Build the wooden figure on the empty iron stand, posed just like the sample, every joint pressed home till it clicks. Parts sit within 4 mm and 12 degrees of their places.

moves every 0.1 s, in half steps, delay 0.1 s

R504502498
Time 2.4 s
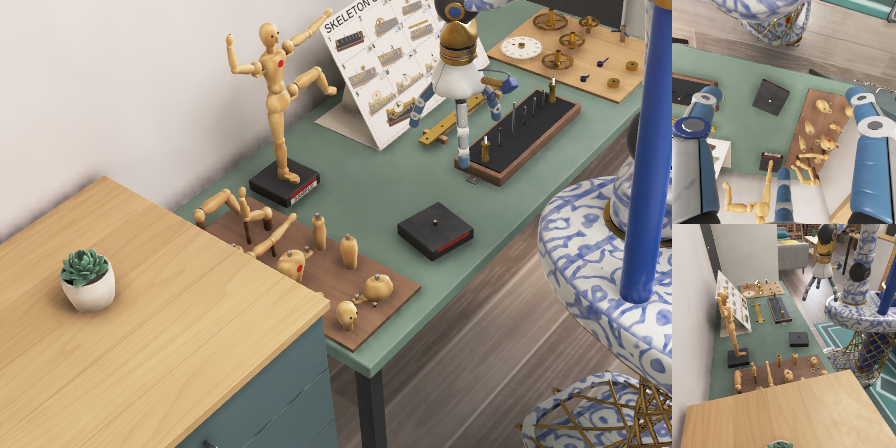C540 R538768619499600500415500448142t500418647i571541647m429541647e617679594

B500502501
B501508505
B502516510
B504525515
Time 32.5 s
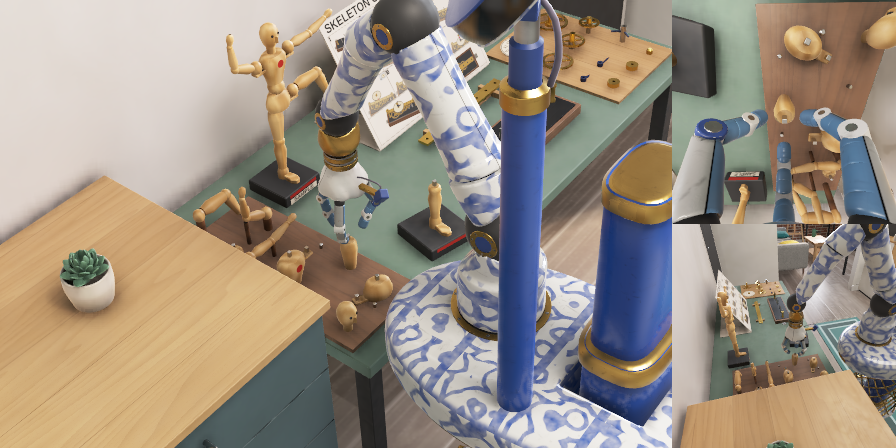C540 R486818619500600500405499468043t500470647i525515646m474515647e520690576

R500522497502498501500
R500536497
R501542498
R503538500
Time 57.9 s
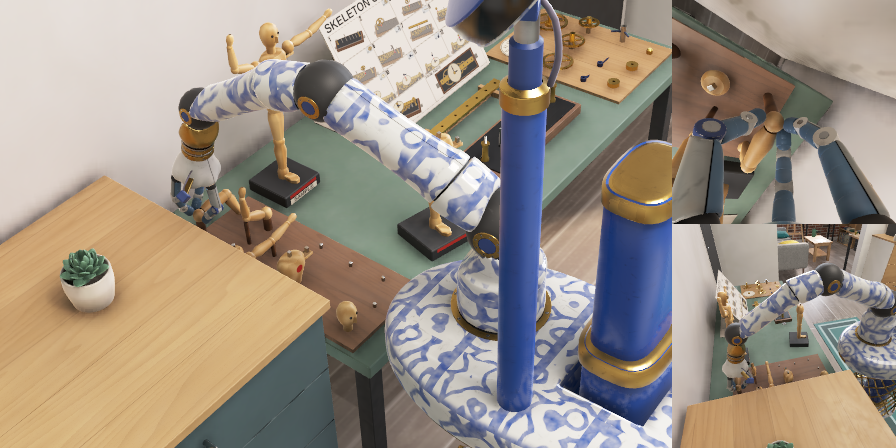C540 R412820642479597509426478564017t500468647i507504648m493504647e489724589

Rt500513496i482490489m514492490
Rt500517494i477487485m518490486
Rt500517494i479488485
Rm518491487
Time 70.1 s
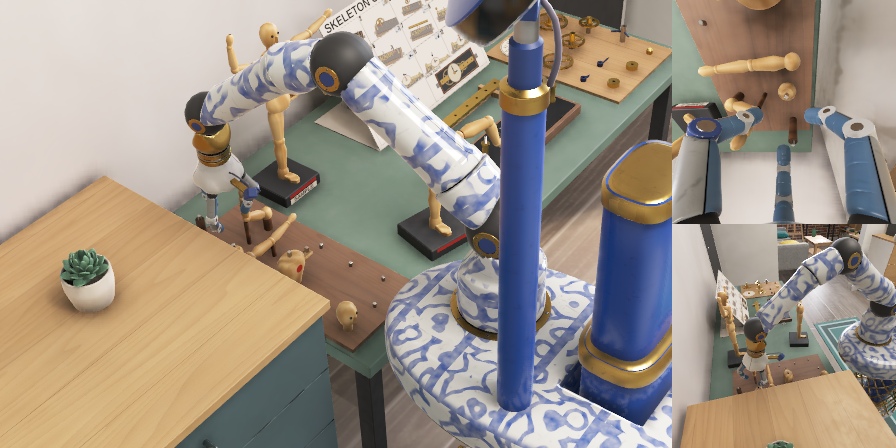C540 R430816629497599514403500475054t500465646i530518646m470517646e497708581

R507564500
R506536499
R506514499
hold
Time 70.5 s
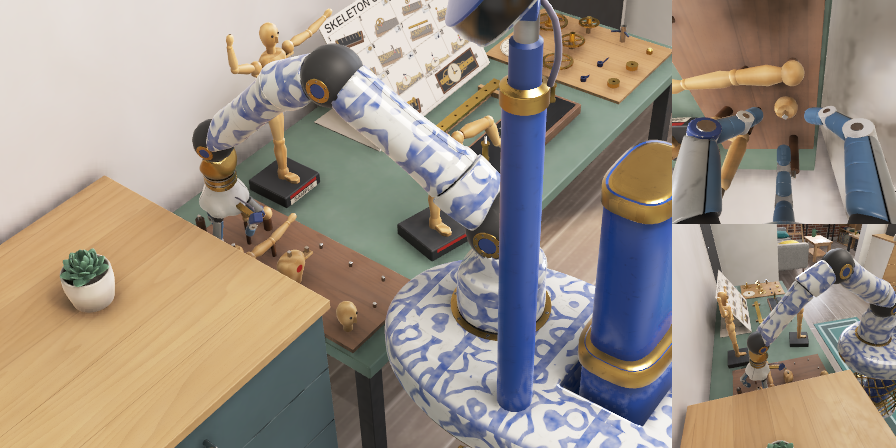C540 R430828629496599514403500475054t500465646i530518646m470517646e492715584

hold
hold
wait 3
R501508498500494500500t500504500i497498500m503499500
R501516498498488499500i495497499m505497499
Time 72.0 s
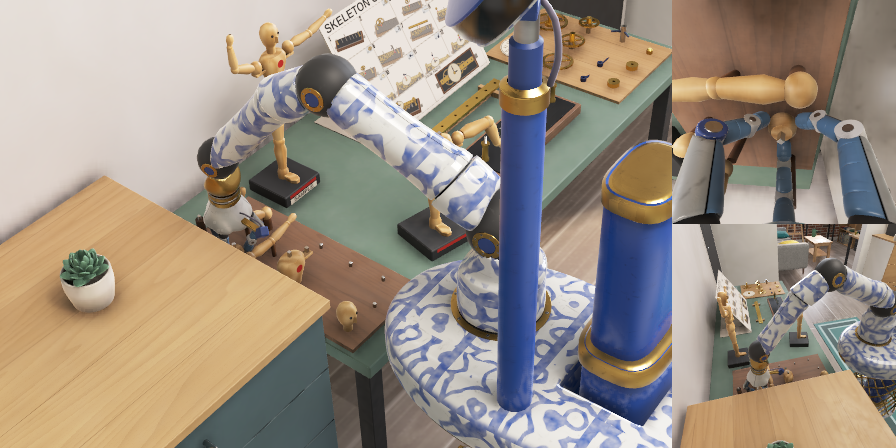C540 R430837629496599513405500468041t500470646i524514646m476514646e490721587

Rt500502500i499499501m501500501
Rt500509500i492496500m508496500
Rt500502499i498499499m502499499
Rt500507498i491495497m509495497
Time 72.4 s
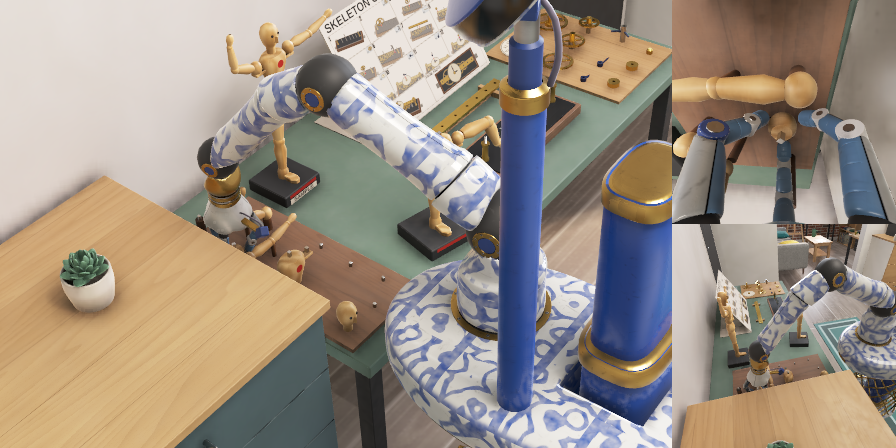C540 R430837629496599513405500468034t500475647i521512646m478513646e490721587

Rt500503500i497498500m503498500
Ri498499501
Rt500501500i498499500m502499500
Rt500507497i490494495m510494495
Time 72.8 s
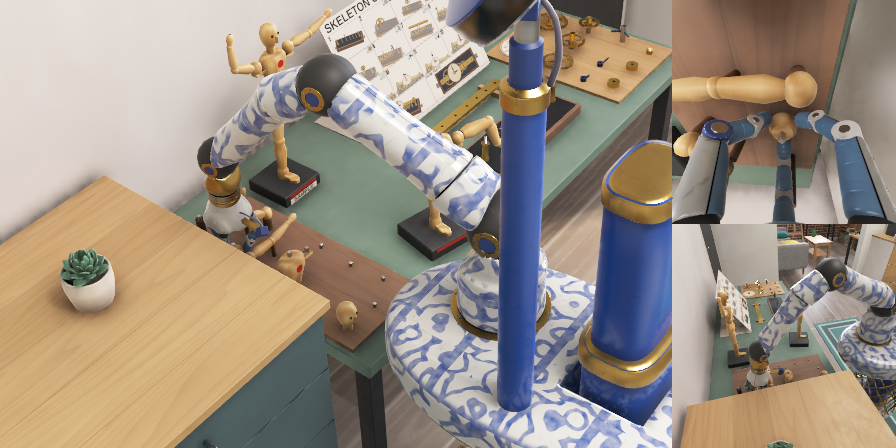C540 R430837629496599513405500468031t500476647i520512646m480512647e490721587

Rt500513493i483490490m517490490
Rt500514493i482490490m518490490
hold
R502490497
R502476497i484490491
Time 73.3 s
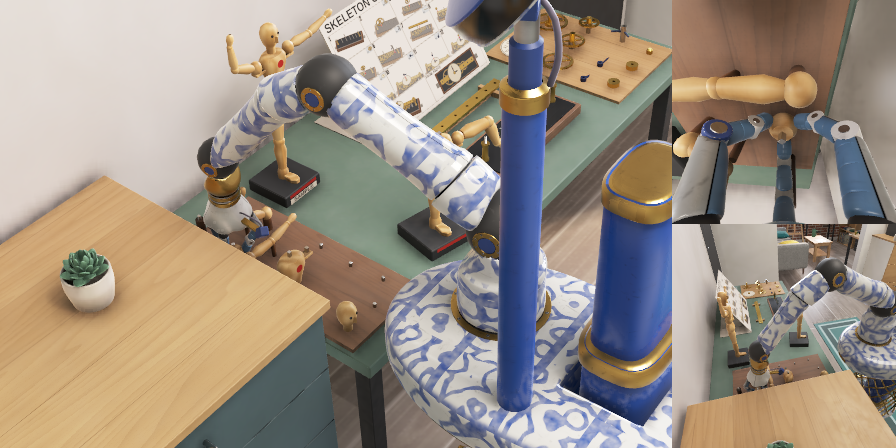C540 R430837629496599513405500468028t500477645i518511645m482511645e490721587

R501452498m516490491e498502496
R503430500
R503400500
R508382499
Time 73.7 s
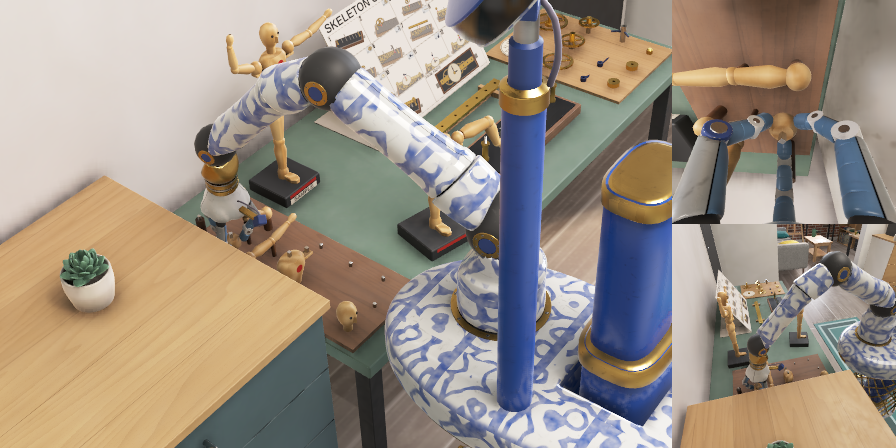C540 R430828629495599513405500467028t500477645i518511645m482511645e492715585

R533384502500496500500
R563396505501492498500
R595422508501488498500
R615444511498486499500
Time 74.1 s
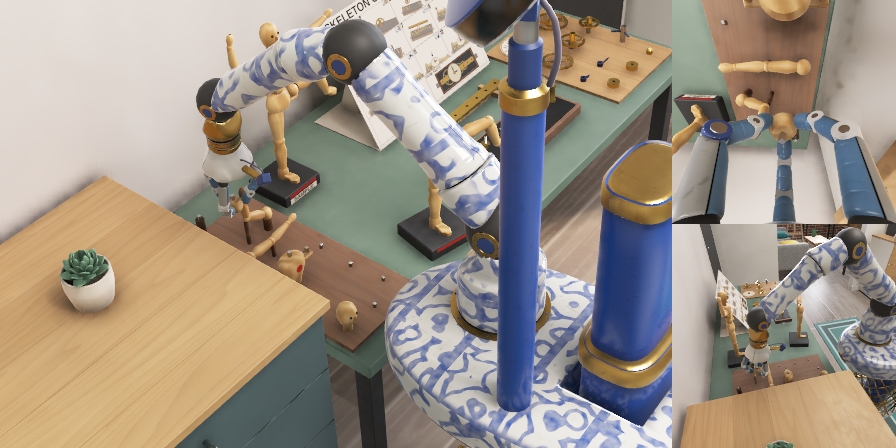C540 R436805630495599514406500465028t500477645i518511645m482511645e504701580

R626456513498484499500
R627460514498484499500
R627460512500484497500
R627460512500484497500
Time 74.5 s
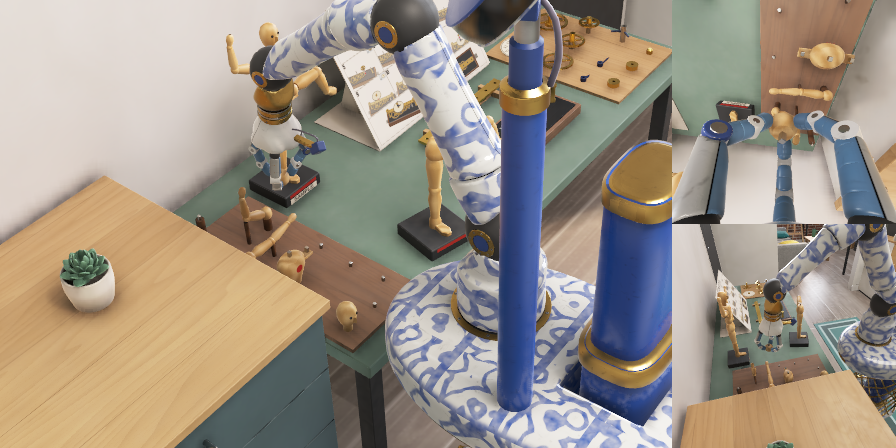C540 R460794632493599513411499455028t500477645i518511645m482511645e522689577

R628460513498486499500
R628460513498486499500
R627460514498484499500
R627460514500484497500
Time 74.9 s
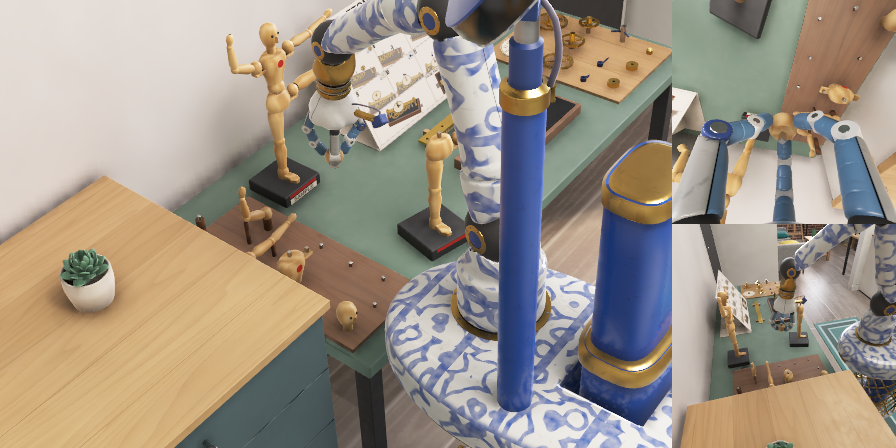C540 R489785636491599512417500444028t500477645i518510645m482511645e541681566

R627460514500484497500
R628460513498484499500
R627462512498486499500
R618466513500486500500
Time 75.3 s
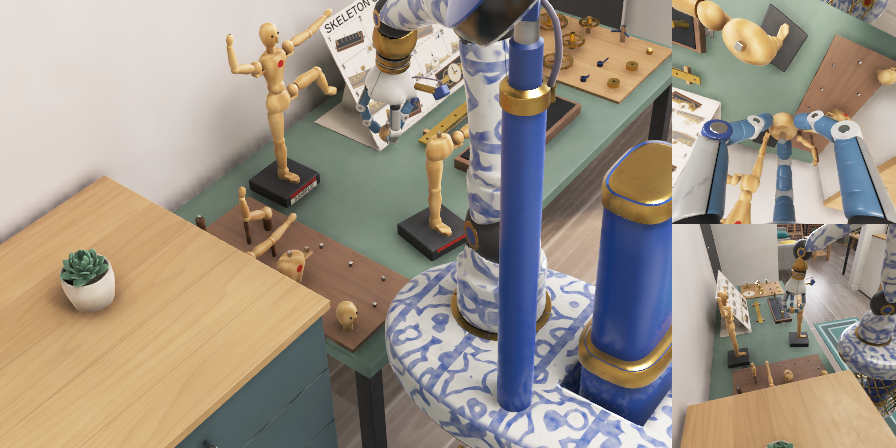C540 R515776639490599511424500435028t500477645i518510645m482511645e549679557

R592480509501488498500
R561494507
R532506503500498497500
R514512500t500512495i483491491m515489491
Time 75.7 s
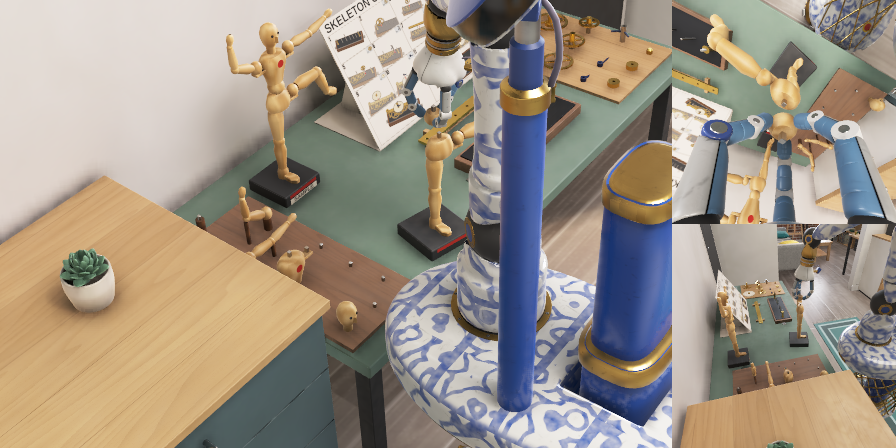C540 R531772641490599511428500430028t500477645i518510645m482511645e551679556

hold
hold
hold
hold
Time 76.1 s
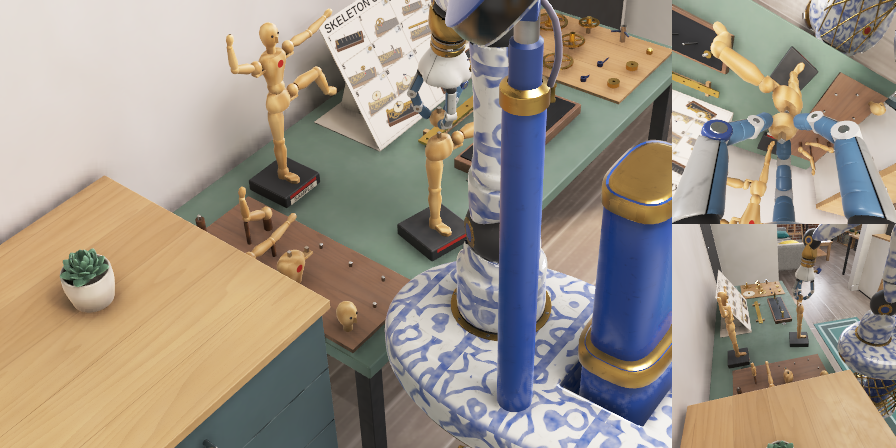C540 R531773641490599511428500430028t500477645i518511645m481510645e551679556

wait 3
R502506497497498500500
R502510497496496499500
R502514497494496498500
R502518497495498497500
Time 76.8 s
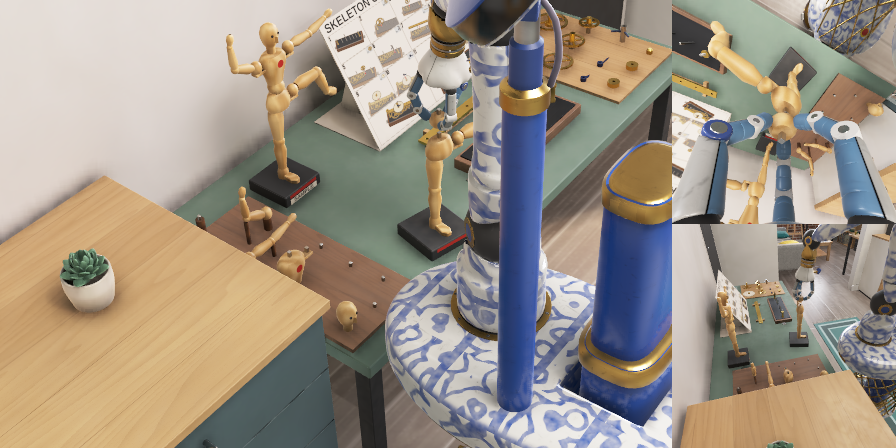C540 R531775640490599509430499429028t500477645i518511645m481510645e550679558

R502518497i485490491m516490491
R502516497
R502512497
R504510498
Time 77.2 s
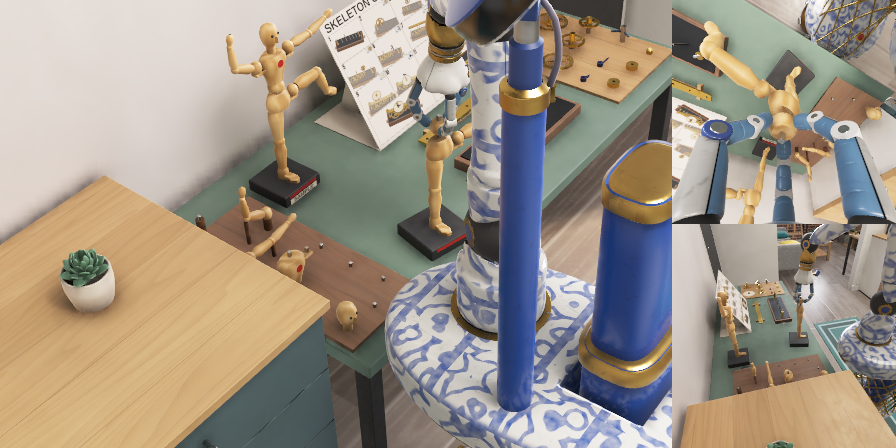C540 R531778640492599507430499429027t500477645i518510645m481510645e550679560

hold
R504504498
hold
hold
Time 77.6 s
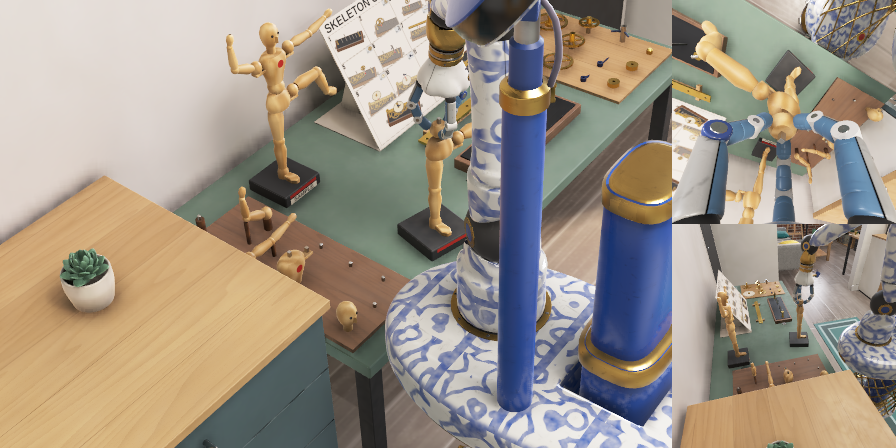C540 R531779640492599507430499429027t500477645i518510645m481510645e550679560

R504508498t500516493i481488489m520488489
R504516498t500524487i473483480m528483480
R503520500i472483479m529483479
R503520500t500525486
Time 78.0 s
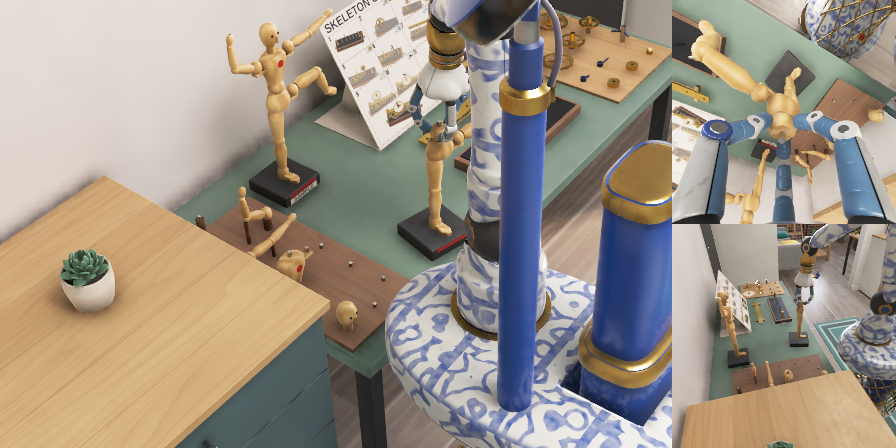C540 R531781640492599507430499429026t500477645i517510644m482510645e550679561

hold
hold
R502506497
R502496497
R503494500
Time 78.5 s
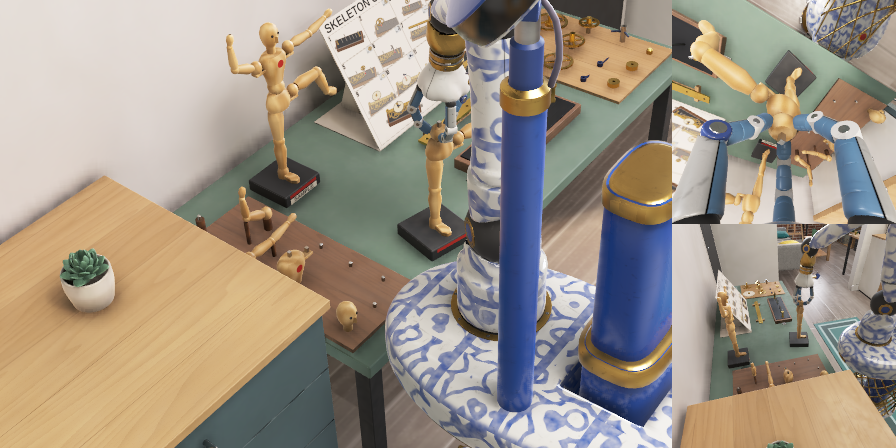C540 R531781640492599507430499429026t500477645i517510644m482510644e550679561

R503496500
hold
hold
Rt500519491i475485483m525485483
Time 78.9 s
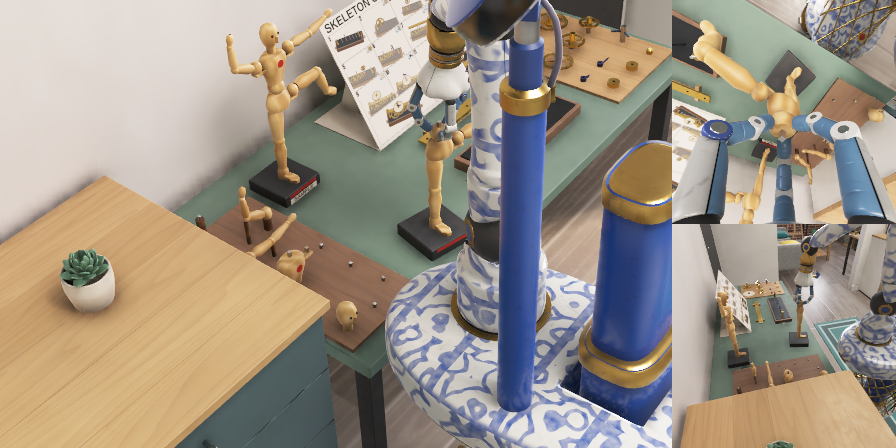C540 R531780640492599507430499429022t500480643i516510644m484510644e550679561

Rt500515494i478487487m521487487
Rt500511496i483489490m517490491
R502504497t500507498i488492494m512493494
R502502497t500503499i493495497m506496497
Rt500499501i498498500m501500500
R503504500i499499500m500500499
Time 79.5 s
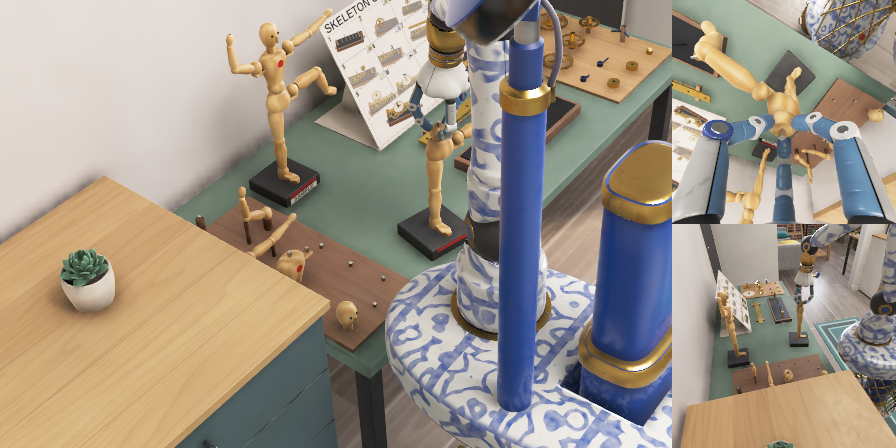C540 R531779640492599507430499429023t500479645i516510644m484509644e550679560

R503504500m500501500
Rm501500500
hold
Ri499498499
hold
R504498498
R504490498
R503484500t500503499i497497499m502498499
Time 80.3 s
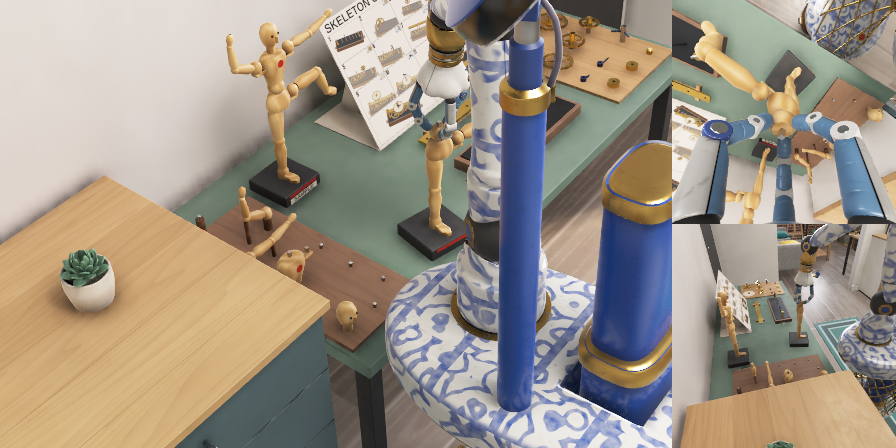C540 R531779640492599507430499429025t500478645i516510644m483510645e550679560

R503484500t500503499i497499500m503498499
R501490498t500504499i496499499m504497498
Rt500498502i504503503m497502503
R504500498t500500501i500500501m500500501
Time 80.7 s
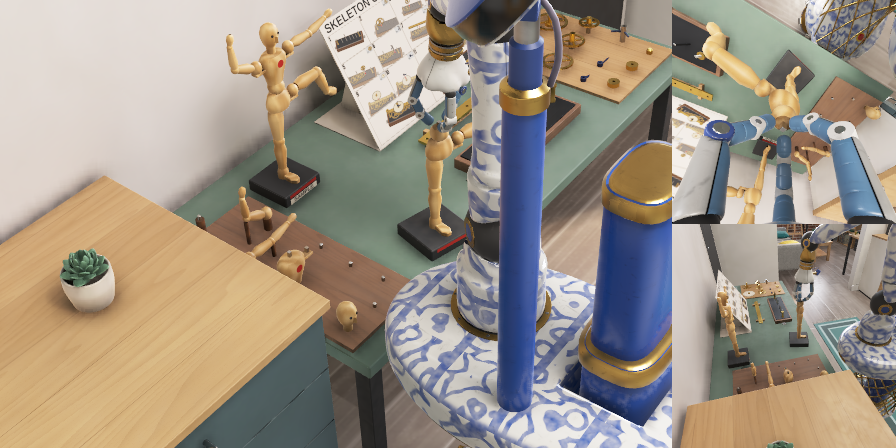C540 R531776640492599507430499429017t500481644i513508643m487508643e550679559

Rt500508497i490494495m510494495
Rt500501500i499500500m501499500
Rt500507497i493496496m508495496
Rt500495503i508505504m492505504
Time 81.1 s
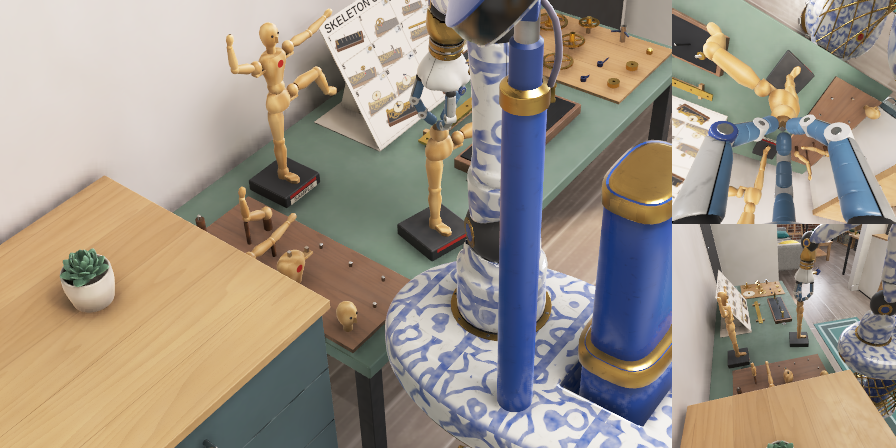C540 R531776640492599507430499429008t500485644i509505642m491505642e550679559

R502502497i508504503
R502490497t500489503i513507504m487508504
R501472498t500486501i514508502m486508502
R493450495500502500500t500483500i515509501m484509501
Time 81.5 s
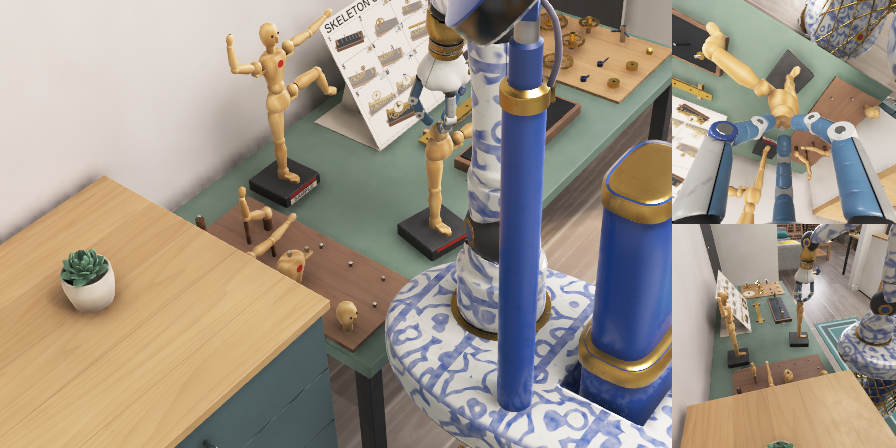C540 R531774640492599507430499429028t500477647i519511646m481511646e551679558

R481430489498504499500t500486500i513507500m487507500
R455458478498508499500i508505500
R426518467496514499500
R409562460496518499500
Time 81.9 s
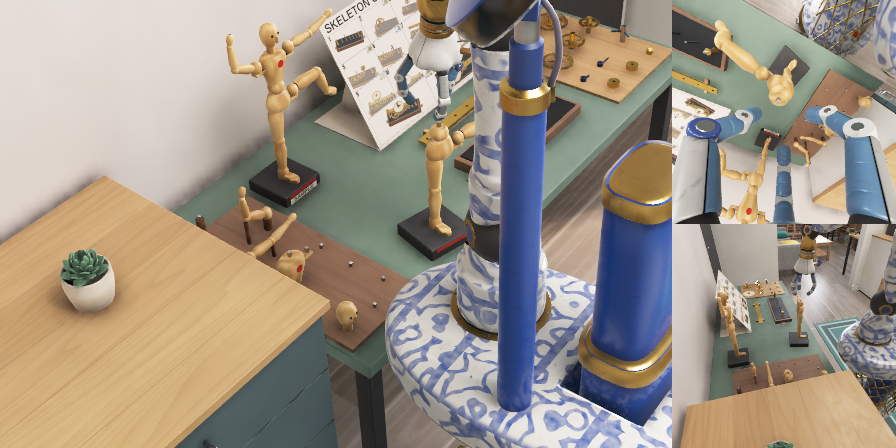C540 R526764638493599507428499431059t500462647i532518647m468518647e551679553

R405576457496518499500
R406578456496518499500
R405578457497518498500
R405578457497516498500
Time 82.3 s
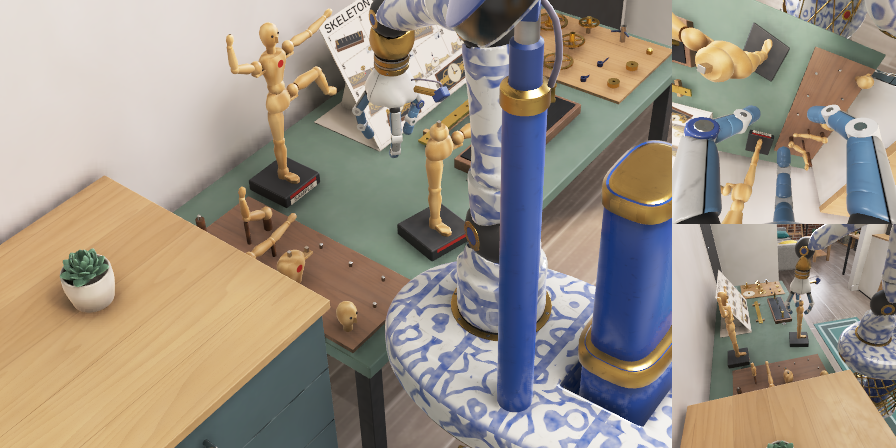C540 R504780628495600504418498442062t500461647i533519647m466519647e545680561

R404578456497516500500
R404578456497518500500
R405578457497518500500
R405578457496518499500
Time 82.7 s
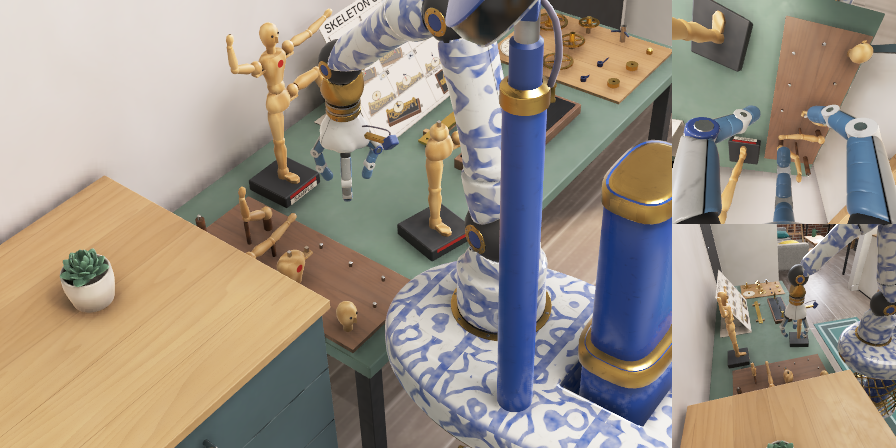C540 R483796619498600502412499453062t500461647i533519647m466519647e533684571

R405580457497518498500
R412574462498516499500
R424566466500514500500
R450552477499510502500
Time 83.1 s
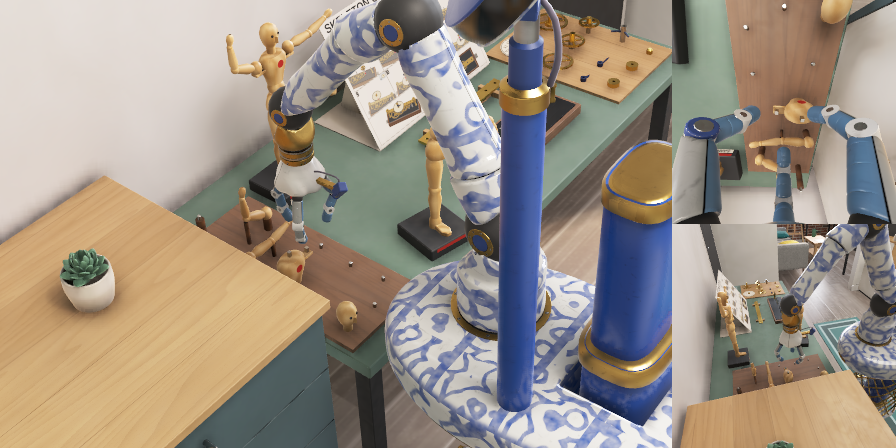C540 R464812611500600500407500464062t500461647i533519647m466519647e516692578

R479538488
R497522498
hold
hold
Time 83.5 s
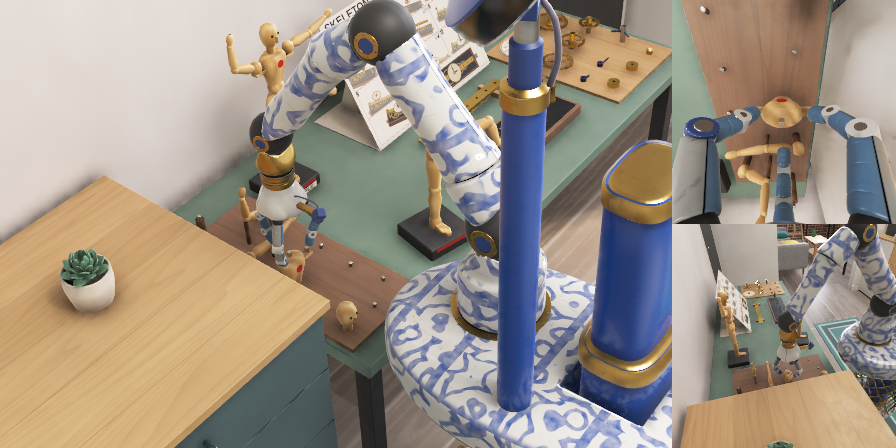C540 R459819609500600499406500467062t500461647i533519647m466519647e512696580

hold
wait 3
R506508499
R506520499502500501500
R504534501
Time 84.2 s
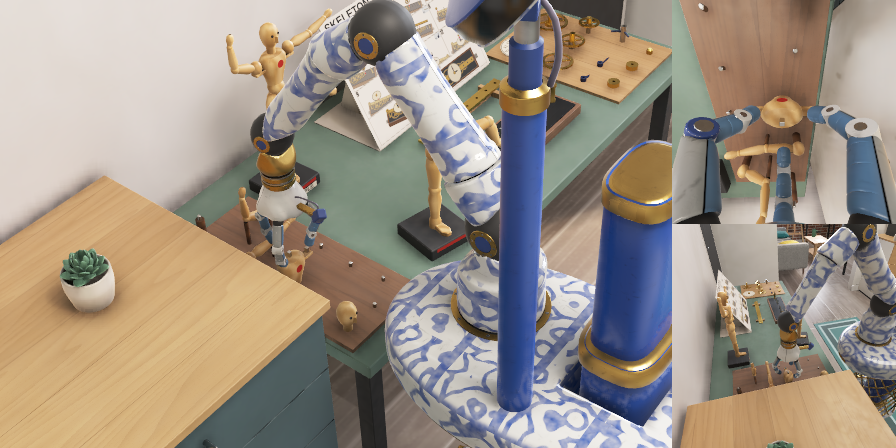C540 R460820609499600499406499467062t500461647i533519647m466519647e511696580

R503544500
R503540500
R504528498
R504514498
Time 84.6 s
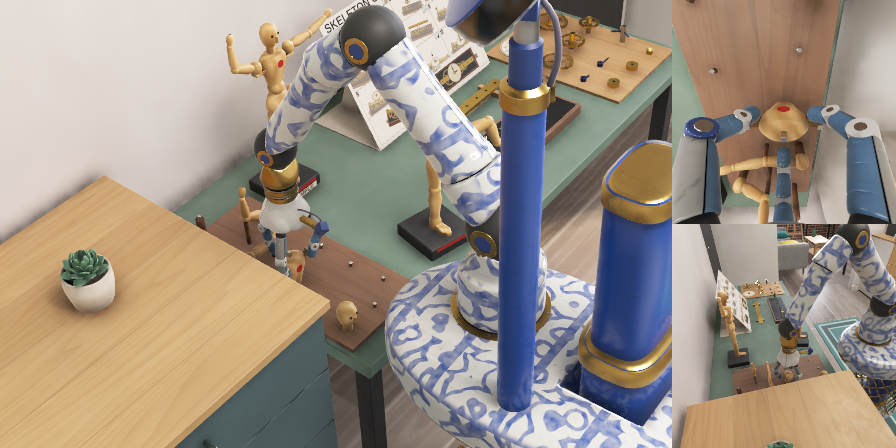C540 R460827609499600500406499467062t500461647i533519647m466519647e508699582

hold
hold
hold
Rt500506500i495497500m505497500
Rt500512500i491494500m510495500
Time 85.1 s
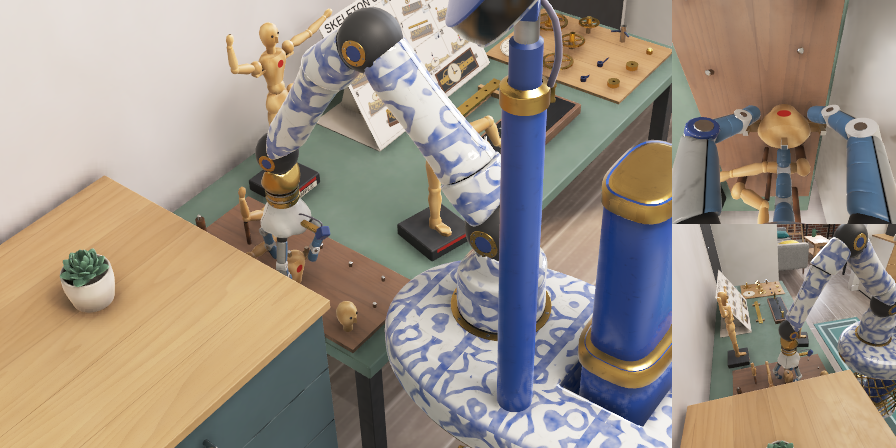C540 R460829609499600500406499467061t500461647i533519647m466519647e507700583

Rt500504499i496497499m504498499
Rt500509498i489493497m511494497
Rt500514495i482490493m518490493
Rt500517494i479488491m522488491
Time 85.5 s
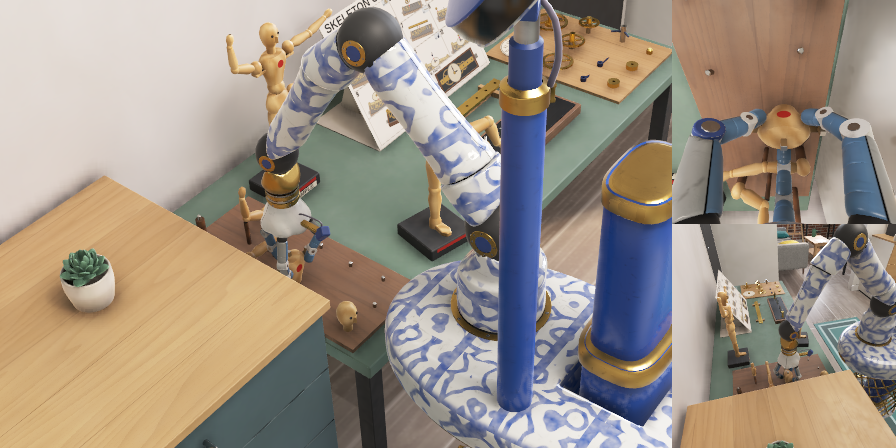C540 R460829609499600500406499467044t500470646i526514646m473515646e507700583

R501494498
R501484498i480491492
R509472501m520488491
R518460506
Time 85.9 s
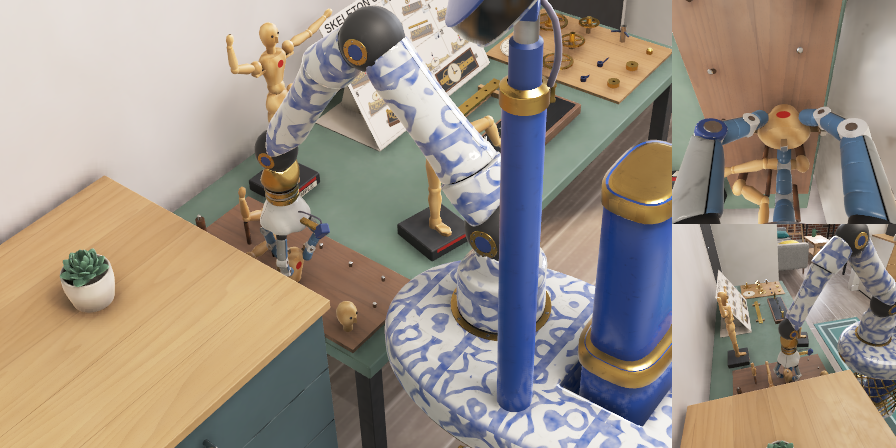C540 R460827609499600500406499467043t500471646i526513646m474515646e508699582

R537444514500502500500
R560430523500506500500
R577422530500508500500
R583420532500506500500
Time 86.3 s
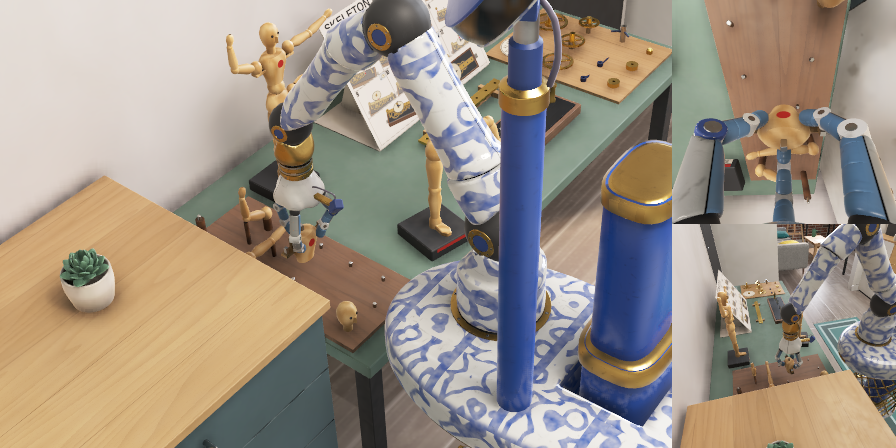C540 R469814613499600500405499470043t500471646i525513646m474515646e518692579

R583418535498506499500
R583418535498508499500
R583418535498508499500
R584418533498506499500
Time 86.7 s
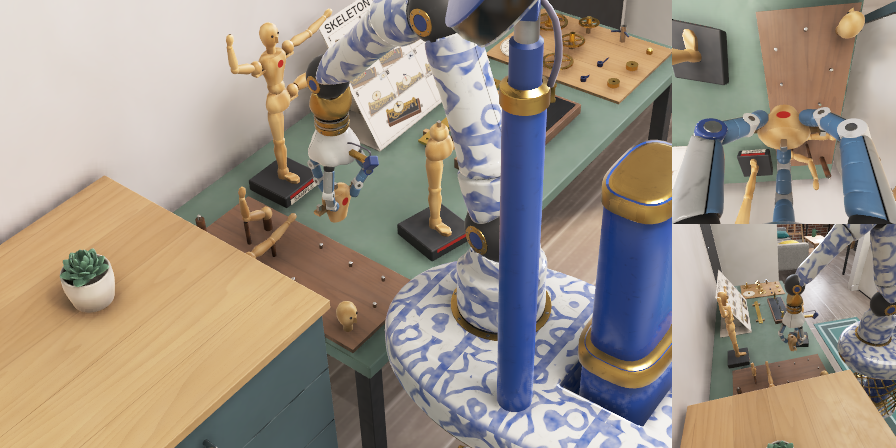C540 R488795622498600500403498475043t500471646i525513646m474515646e536683569

R586418534498506499500
R584420533498506499500
R585420536500508497500i480492492
R585418536500508497500
